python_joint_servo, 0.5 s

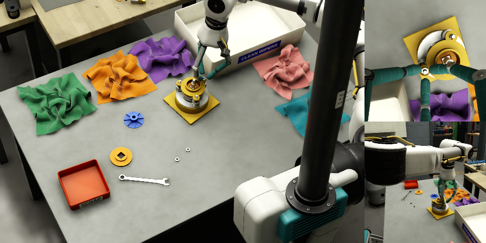R joints 96 39 -91 77 -89 83 164, 654 -148 97, -3 9 -100, 59 80 6, 15, tips 0 -14 199, 12 7 199, -12 7 199. Torso joints 195. Base. Camera -283 482 1468, 49 -30 -82, -45 -89 6
arm.servo_j([1.682, 0.675, -1.584, 1.341, -1.546, 1.445, 2.867])
arm.gripper.move(0.015)
arm.move_thumb(0.000, -0.014, 0.199)
arm.move_index(0.012, 0.007, 0.199)
arm.move_middle(-0.012, 0.007, 0.199)
torso.move(0.195)
base.move(0.000, 0.000, 0.000)

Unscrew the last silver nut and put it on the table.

arm.servo_j([1.665, 0.672, -1.588, 1.333, -1.554, 1.429, 2.860])
arm.gripper.move(0.002)
arm.move_thumb(0.000, -0.006, 0.199)
arm.move_index(0.006, 0.003, 0.200)
arm.move_middle(-0.006, 0.003, 0.199)
